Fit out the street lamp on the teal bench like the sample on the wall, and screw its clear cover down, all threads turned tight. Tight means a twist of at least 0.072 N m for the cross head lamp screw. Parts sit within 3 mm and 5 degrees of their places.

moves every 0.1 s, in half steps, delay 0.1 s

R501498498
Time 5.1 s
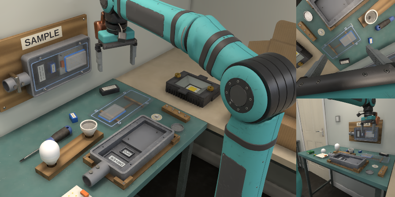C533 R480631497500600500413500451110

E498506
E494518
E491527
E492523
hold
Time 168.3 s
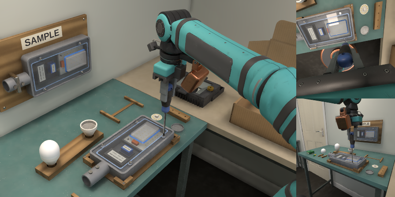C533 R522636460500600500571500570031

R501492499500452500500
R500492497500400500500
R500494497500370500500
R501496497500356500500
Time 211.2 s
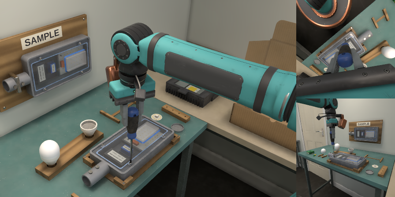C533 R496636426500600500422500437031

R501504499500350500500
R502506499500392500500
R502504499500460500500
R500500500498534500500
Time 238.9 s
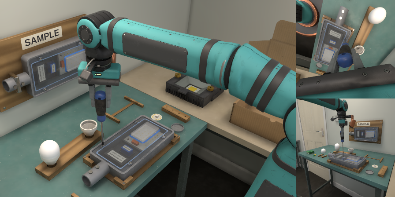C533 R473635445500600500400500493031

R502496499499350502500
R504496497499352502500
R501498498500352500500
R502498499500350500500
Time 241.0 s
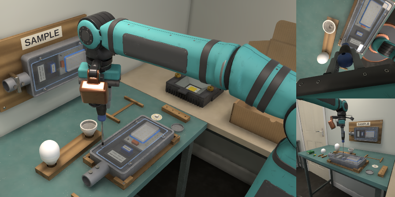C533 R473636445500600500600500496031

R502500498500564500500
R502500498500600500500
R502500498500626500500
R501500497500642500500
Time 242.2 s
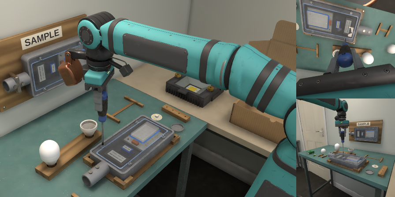C533 R473636445500600500467500406031

R501500497500650500500
R501500499500650500500
R501500498500650500500
R501500498500648500500
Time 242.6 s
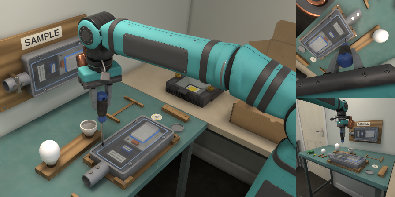C533 R473636445500600500408500460031

R500500498500648500500
R500500498500650500500
R502500498500650500500
R501500497500650500500
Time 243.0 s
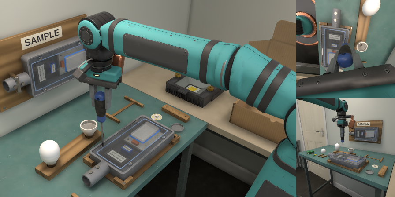C533 R473636445500600500408500539031

R502500499500648500500
R501500499499648501500
R501500498497650501500
R501500498498650499500
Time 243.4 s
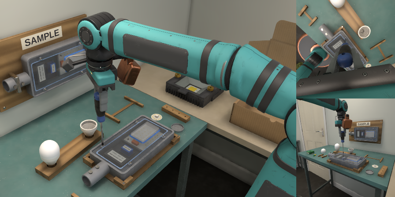C533 R473636445500600500465500594031

R500498498500630500500
R500496498500568500500
R502492500498496500500
R502492499498426501500
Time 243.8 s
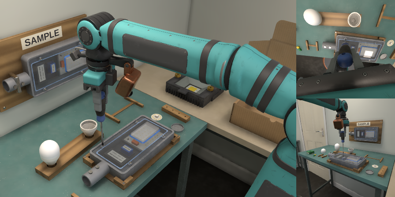C533 R473636445500600500534500594031

R502492499498384501500
R502494498500360502500
R502496498502352502500
R502496498502348502500
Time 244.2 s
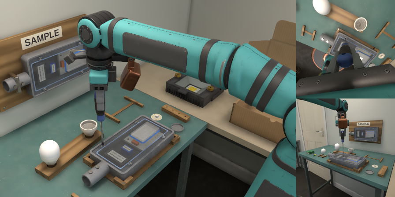C533 R473636445500600499475501597031

R501498498502348501500
R501498498500348500500
R501498499500348500500
R502498499500348500500
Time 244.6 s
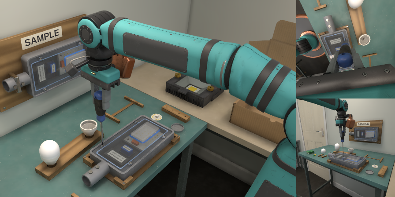C533 R473636445500600500417500556031

R502496499501348502500
R502496498500348502500
R502496498500348502500
R502498499500348500500
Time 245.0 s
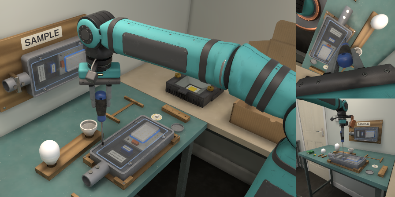C533 R473636445500600500403500477031

R503500499500348500500
R501502498500348500500
R502506499500360500500
R502504499500418500500
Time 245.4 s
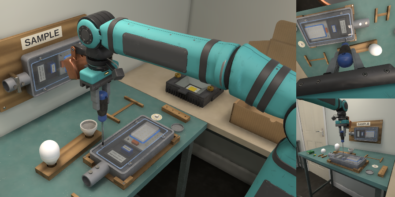C533 R473636445500600500461500408031

R502502499500490500500
R502500498500560500500
R502500498500606500500
R501500498500630500500
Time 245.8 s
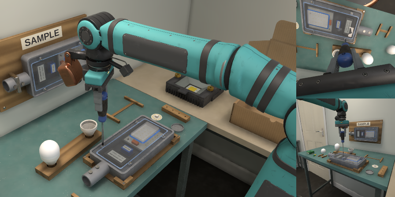C533 R473636445500600500467500406031

R501500497500640500500
R502500499500644500500
R501500499500644500500
R501500498500646500500
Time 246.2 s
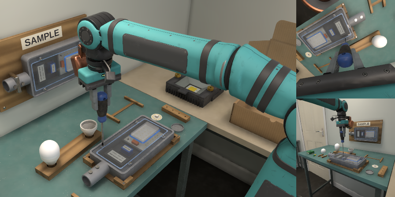C533 R473636445500600500416500445031

R501500498500646500500
R500500498500646500500
R502500498500644500500
R502500498500644500500
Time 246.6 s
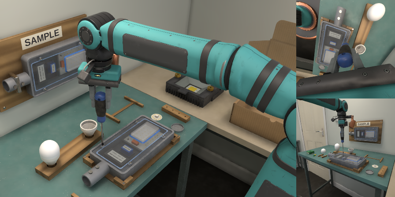C533 R473636445500600500402500522031

R502500499498646501500
R502500499498646501500
R501500499499640501500
R501500498500602500500
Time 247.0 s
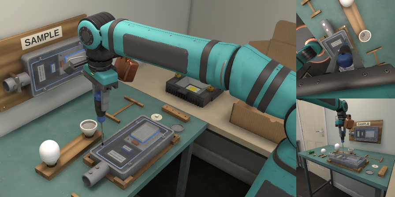C533 R473636445500600500455500589031

R501500498500560500500
hold
hold
hold
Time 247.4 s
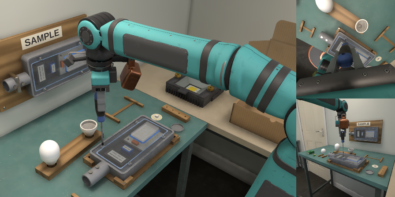C533 R473636445500600500487500599031

hold
R500498498500490500500
R500494498500480500500
R500484498500476500500
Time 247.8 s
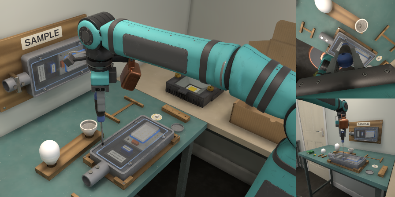C533 R473636445500600500486500599031

R498470500500476500500
R491458504501460494500
R479454510505436489500
R469466514509408484500
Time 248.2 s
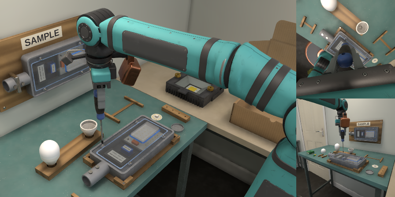C533 R472633445501600500473500596031

R459480518513386482500
R455490521518372483500
R449494524522366484500
R447496524526364490500
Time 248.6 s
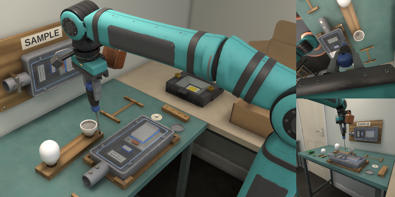C533 R465629449508599511420500560031

R442494524527364495500
R440494523528364500500
R439494521529364503500
R438494520528366508500
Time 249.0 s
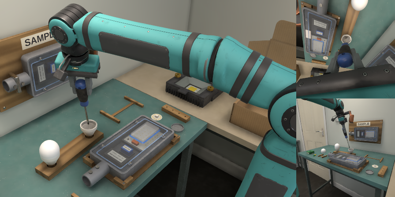C533 R456629453497596527400500490031

R440494517526370513500
R442494511521378517500
R445494508516386519500
R449494506514392520500
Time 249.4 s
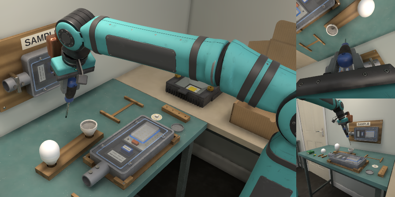C533 R446629455471592528431500428031

R453494505511396522500
R454498505507398524500
R455508502504398524500
R454526500500398525500
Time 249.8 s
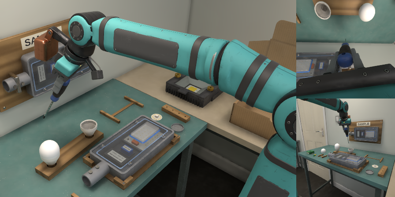C533 R439629456452587513474500403031

R458542499497396525500
R458564497494390524500
R458582497490384525500
R463598499486386523500
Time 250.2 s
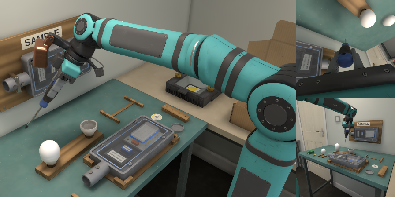C533 R432635456444581482530500405031

R468604497484394519500
R478592499485420514500
R489572497489448509500
R496544498494472505500
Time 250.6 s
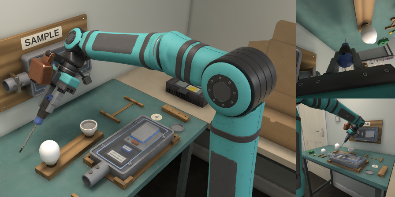C533 R426652455458572445580500440031

hold
hold
hold
hold
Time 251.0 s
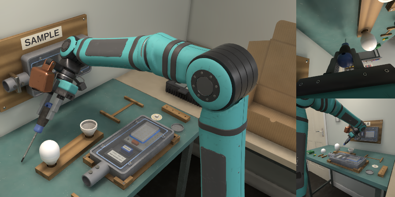C533 R425656455462571440585501447031

R503506501499500498507
R504516502
R509530511
R517540523
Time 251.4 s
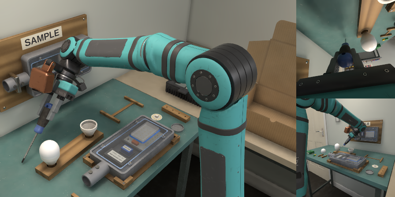C533 R425658455463571440585500447031

R522546531
R523554533
R522556531
R520558528
